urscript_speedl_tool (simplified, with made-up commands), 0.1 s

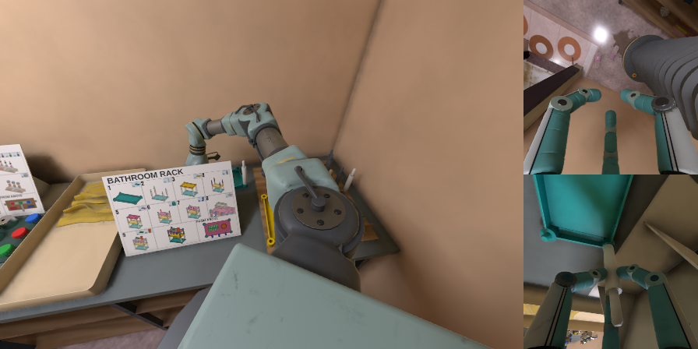R -281 571 563, -19 96 -21, 17 -18 -97, 16, tips 0 -14 144, 15 9 145, -14 9 145. L -381 318 -273, 0 100 0, 39 0 92, 34, tips 0 25 146, 21 -12 147, -21 -12 147. Base. Head -67 43. Camera 679, 0 68 74, 100 0 0

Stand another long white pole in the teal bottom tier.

right: speedl(in_tool([0.001, 0.001, 0.006, 0.00, 0.00, 0.00]), a=5)
right: rq_move(253)
right: set_thumb([0.000, 0.000, 0.000])
right: set_index([0.000, 0.000, 0.000])
right: set_middle([0.008, -0.010, -0.010])
left: speedl(in_tool([0.004, -0.002, 0.002, 0.00, 0.00, 0.00]), a=5)
left: rq_move(194)
left: set_thumb([0.000, 0.000, 0.000])
left: set_index([0.000, 0.000, 0.000])
left: set_middle([0.000, 0.000, 0.000])
set_base([0.000, 0.000, 0.00])
set_head([0.00, 0.00])
